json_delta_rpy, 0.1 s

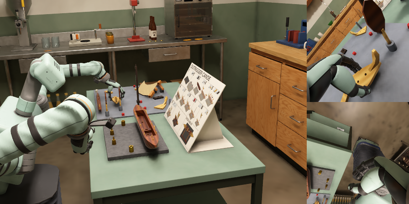R 403 -384 233, 31 93 -20, -43 -5 -90, 20, tips 13 23 105, 20 55 105, 5 56 105. L 542 536 45, 0 0 -100, -100 5 0, 43, tips 13 -11 105, 20 -65 105, 5 -69 105. Base. Camera 430 -1281 626, 17 93 -32, 98 -19 -5

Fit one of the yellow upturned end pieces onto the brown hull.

{"left": {"position": {"x": -0.7, "y": -1.5, "z": 11.2}, "grip": 0.35, "middle": {"middle_x": 0.0, "middle_y": -1.2, "middle_z": 0.8}}}
